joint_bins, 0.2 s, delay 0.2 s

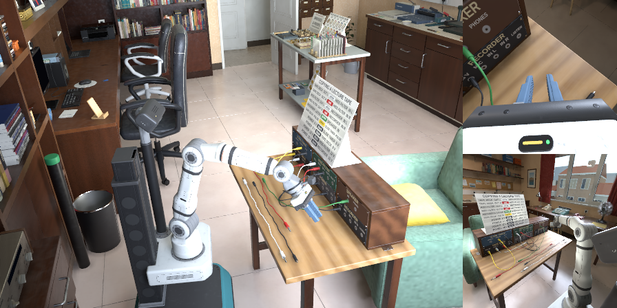R joints 24 10 91 -8 40 12, 612 -275 871, 53 -34 -78, -54 -84 1, 24. Torso joints 124. Camera 257 -1567 1862, 3 88 -47, 100 -7 -7

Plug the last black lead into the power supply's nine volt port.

129 126 136 102 131 171 56 128
